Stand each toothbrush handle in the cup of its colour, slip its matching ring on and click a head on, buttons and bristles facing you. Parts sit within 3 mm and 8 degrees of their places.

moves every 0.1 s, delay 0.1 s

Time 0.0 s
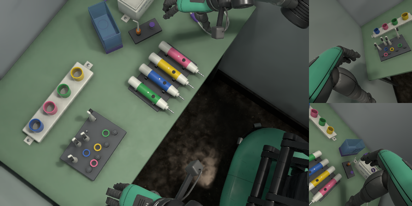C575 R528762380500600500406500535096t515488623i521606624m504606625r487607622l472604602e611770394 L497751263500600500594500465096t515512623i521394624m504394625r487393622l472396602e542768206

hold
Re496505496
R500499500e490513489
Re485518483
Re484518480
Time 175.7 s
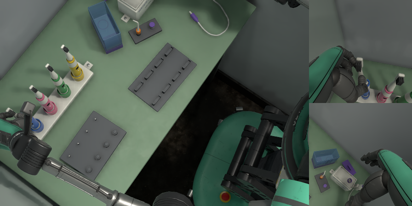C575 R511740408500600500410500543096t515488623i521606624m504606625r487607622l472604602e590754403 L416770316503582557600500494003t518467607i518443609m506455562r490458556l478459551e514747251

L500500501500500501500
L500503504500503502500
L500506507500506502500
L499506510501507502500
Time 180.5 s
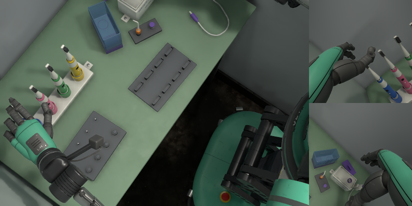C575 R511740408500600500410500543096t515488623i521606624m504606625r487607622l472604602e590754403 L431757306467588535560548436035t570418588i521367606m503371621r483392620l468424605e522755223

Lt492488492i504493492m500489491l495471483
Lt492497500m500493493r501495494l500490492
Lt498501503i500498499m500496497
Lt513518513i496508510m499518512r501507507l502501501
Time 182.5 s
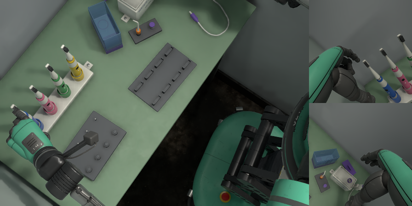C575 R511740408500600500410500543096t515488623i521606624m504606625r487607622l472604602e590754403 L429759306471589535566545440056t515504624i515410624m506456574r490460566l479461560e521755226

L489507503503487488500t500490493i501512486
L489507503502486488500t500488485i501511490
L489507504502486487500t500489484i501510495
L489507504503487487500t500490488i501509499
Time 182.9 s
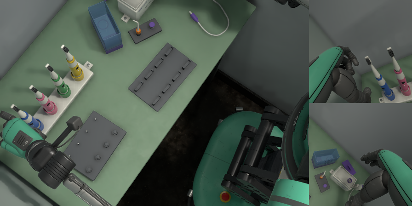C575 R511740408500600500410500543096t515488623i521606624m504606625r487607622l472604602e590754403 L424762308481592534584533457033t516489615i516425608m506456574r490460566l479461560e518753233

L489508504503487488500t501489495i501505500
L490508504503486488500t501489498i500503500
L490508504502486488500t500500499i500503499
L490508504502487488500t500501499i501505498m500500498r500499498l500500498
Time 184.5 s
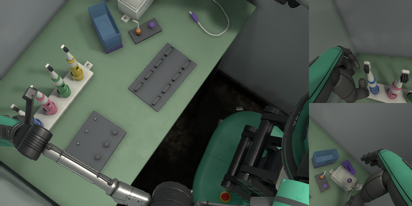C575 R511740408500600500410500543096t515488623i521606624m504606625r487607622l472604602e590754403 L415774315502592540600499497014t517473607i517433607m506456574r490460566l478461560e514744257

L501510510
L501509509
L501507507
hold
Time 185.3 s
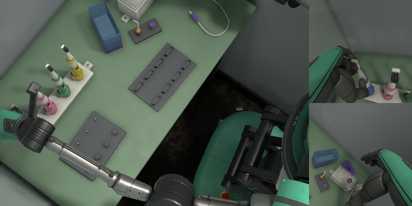C575 R511740408500600500410500543096t515488623i521606624m504606625r487607622l472604602e590754403 L416779320502592540600499496014t517473607i517433607m506456574r490460566l478461560e515744261

hold
Li500505500
Lt501498500i501505500
Li501505500
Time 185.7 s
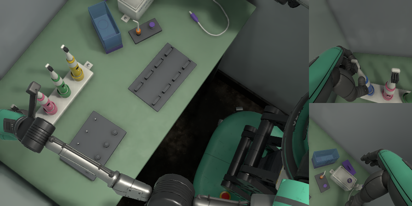C575 R511740408500600500410500543096t515488623i521606624m504606625r487607622l472604602e590754403 L416778320502592540600499496007t517469607i518437608m506457574r490460566l478461560e515744261

Lt501499500i501505500
Lt500498500i500505500
Lt499497500i500505500
Lt499496500i500505500
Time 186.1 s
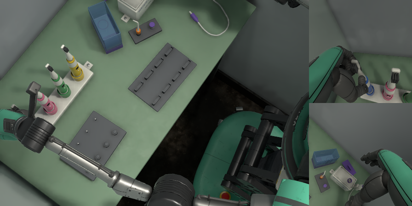C575 R511740408500600500410500543096t515488623i521606624m504606625r487607622l472604602e590754403 L416778320502592540600499496002t518467607i518443609m506457574r490460566l478461560e515744261

Lt500499498i500502498
Lt501496497i501505496m500500498r500500497l501500498
Lt501493495i502507494m500500497
L500499500500497500500m500500497l501500497
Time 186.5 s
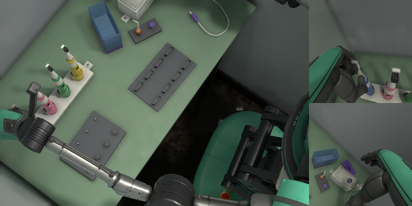C575 R511740408500600500410500543096t515488623i521606624m504606625r487607622l472604602e590754403 L416779320502592540600499496002t518467606i518443608m506457573r490460565l479461559e515744261

L501499500500491500500t501492496i502509495m500500497r500500497l501500497
L501499500500486500500m500500497
L501499500500483500500m500500497r500500497l500500498
L501499500500482500500m500500497r499500497l500500498
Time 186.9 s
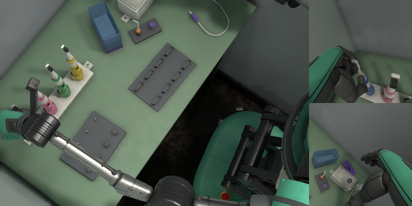C575 R511740408500600500410500543096t515488623i521606624m504606625r487607622l472604602e590754403 L416779320495592539599499514002t518466606i519443608m506456569r491460561l479461555e515746260

L501499500500481500500
L501499500500482500500m500500497r500499497l500499498
L501499500500484500500
L501499501500488500500m500500497r500499498l500499498
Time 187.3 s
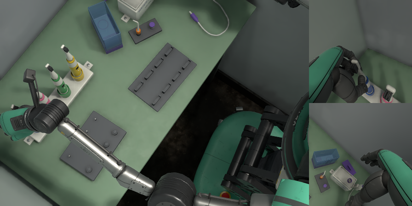C575 R511740408500600500410500543096t515488623i521606624m504606625r487607622l472604602e590754403 L415779319485592537592499540002t518466606i519443608m506456565r490460558l479460553e516746263

hold
hold
Lm500499499r500499499l500499499
hold
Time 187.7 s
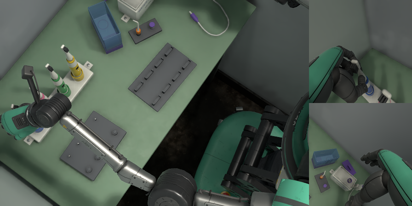C575 R511740408500600500410500543096t515488623i521606624m504606625r487607622l472604602e590754403 L415779320484592536590499544002t518466606i519443608m506456563r490459557l479459552e516746264

L501501500
L501504500r499498499
L501505499500503500500
L500505499499508499500
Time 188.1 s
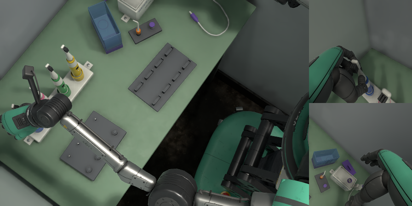C575 R511740408500600500410500543096t515488623i521606624m504606625r487607622l472604602e590754403 L416779320484592537590499543002t518466606i520443608m506455563r490457556l478458551e516746264

L499505499499513499500e498500491
L498505499500517500500
L499505499500519500500
L499505499500520499500
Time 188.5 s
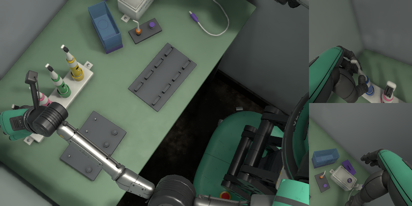C575 R511740408500600500410500543096t515488623i521606624m504606625r487607622l472604602e590754403 L416779320491592539597499524002t519466606i520443608m506455563r490457556l478458551e515746261

L499504499500520499500
L499504500500519500500
L499504500500515500500
L500504500
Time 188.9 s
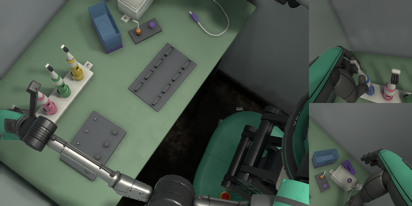C575 R511740408500600500410500543096t515488623i521606624m504606625r487607622l472604602e590754403 L416779320502592540600499497002t519467606i520443608m506455563r490457556l478458551e515744261

hold
hold
hold
L500504499500505500500
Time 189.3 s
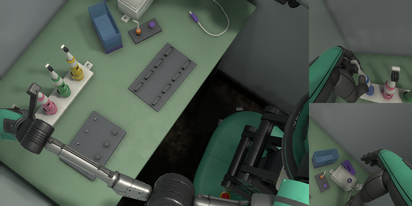C575 R511740408500600500410500543096t515488623i521606624m504606625r487607622l472604602e590754403 L416779320503592540600499493002t519467606i520443608m506455563r490457556l478458551e515743262

L500505499500509500500
L500505500500507499500
hold
hold
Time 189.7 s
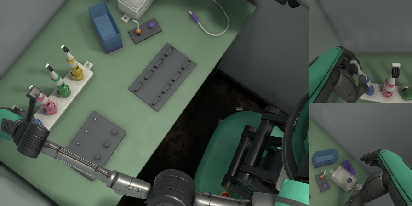C575 R511740408500600500410500543096t515488623i521606624m504606625r487607622l472604602e590754403 L416779320507592540599499485002t520467606i520443608m506455563r490457556l478458551e514741263

L500505499499500500500
hold
hold
L500503499t499494497i500507497
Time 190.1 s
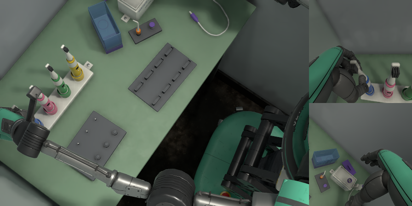C575 R511740408500600500410500543096t515488623i521606624m504606625r487607622l472604602e590754403 L416779320506592539599500485002t520467606i520443608m506455563r490457556l478458551e514741264

L500502499t500498499i500502499
L499501499t500501500i500499500
L499500499t501502500
L499495495t500503500i500498500
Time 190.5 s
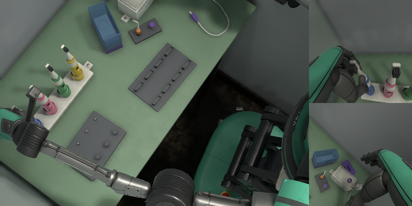C575 R511740408500600500410500543096t515488623i521606624m504606625r487607622l472604602e590754403 L416779319507592539599499485003t519467606i519443608m506455563r490457556l478458551e514740264

L499489490t500503500i500497500
L502484486500503504500t500505500i500493500m500500502r500501501l500501501
L506481485499507508500t499505500i499492500m500501506r500501502l500500503
L510483486498510511500t498503500r500502506l500501503
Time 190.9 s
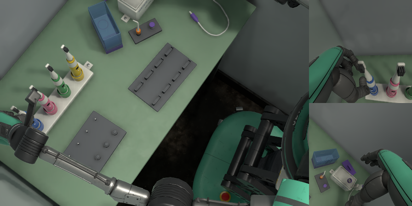C575 R511740408500600500410500543096t515488623i521606624m504606625r487607622l472604602e590754403 L416774315504592538598503482010t520472606i519438608m506456564r490458556l478459552e514742259

L512485491498512513500i498497500m500500506r500501504l501502506
L512488494498512513500i499499500m500500506r500501506
L512487494498512513500r500501505l500500503
L513488493498512514500m500500503l500500502e505508472
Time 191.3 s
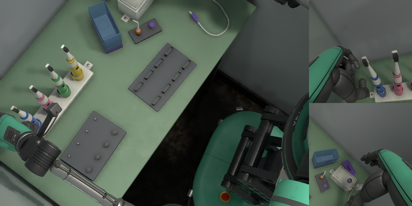C575 R511740408500600500410500543096t515488623i521606624m504606625r487607622l472604602e590754403 L421767311491593534590523463014t518474606i517433608m506457573r490460564l478461558e516752242

L513488493498513514500r500500502
L513489494498513514500r500500501
L513488494498512514500l501500501
L513488494498512513500
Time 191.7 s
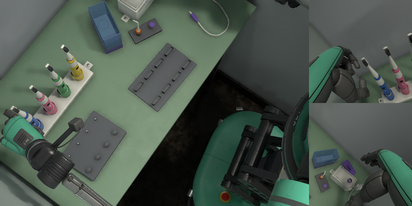C575 R511740407500600500410500543096t515488623i521606624m504606625r487607622l472604602e590754403 L426762308478592534577537448014t518474606i517433608m506456574r490460566l478461559e518754234

L513489494498512513500
L512490495499509510500
L510491495499505505500
L506494497499503502500
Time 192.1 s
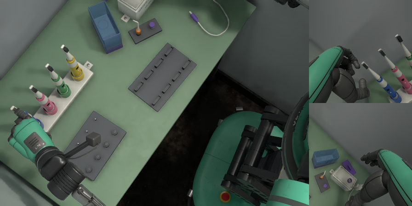C575 R511740408500600500410500543096t515488623i521606624m504606625r487607622l472604602e590754403 L431757306468588535561548437014t518474606i517433608m506456574r490460566l479461559e522756225

hold
hold
hold
Li500499500
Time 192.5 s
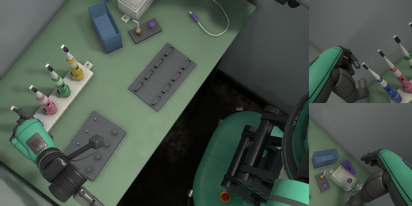C575 R511740408500600500410500543096t515488623i521606624m504606625r487607622l472604602e590754403 L431757306468588535559548435014t518474606i517433608m506456574r490460566l479461560e522755224

Lt513493503i499492503m500500506r500500501
Lt534477500i500466509m498490532r500500517l500501506
Lt546459490i504441501m497447551r497473548l496493529
Lt536446475i507441490m498403530r493421546l487461544
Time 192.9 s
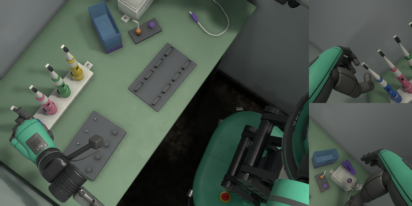C575 R511740408500600500410500543096t515488623i521606624m504606625r487607622l472604602e590754403 L431757306468588535559548435014t540462610i516412616m505454594r490461576l479461563e522755224

Lt510444467i508458481m500402495r493402517l479425524
Lt491458472i507481486r496425488l483425497
Lt487478485i504492492r499468482l493455484
Lt491493496m500494494r500490491l500484488
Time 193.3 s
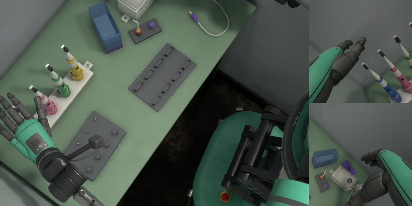C575 R511740408500600500410500543096t515488623i521606624m504606625r487607622l472604602e590754403 L431757306468588535559548435029t560398573i526358598m504349604r483362604l459383590e522755224

L501500501t496499501r500494494l502495495
L501502507t498500502
L502504515r500497497l501498498
L504505525
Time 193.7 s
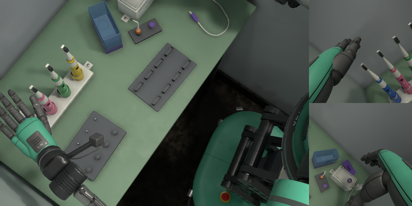C575 R511740407500600500410500543096t515488623i521606624m504606625r487607622l472604602e590754403 L432757308468588535559548435030t556397575i527357597m504347602r483356598l460378586e522756225

L505507533500499500500t500499499
L506510542t500499499
L507511548
L508512551500499501500t501500500
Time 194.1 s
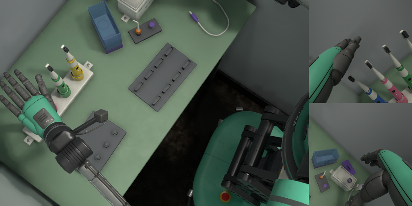C575 R511740408500600500410500543096t515488623i521606624m504606625r487607622l472604602e590754403 L434761323468588535560547436029t556396574i527357597m504347602r483355597l460377585e520758233

L508513552
L508512552500499500500
L508513551500499500500t499500500
L508513548
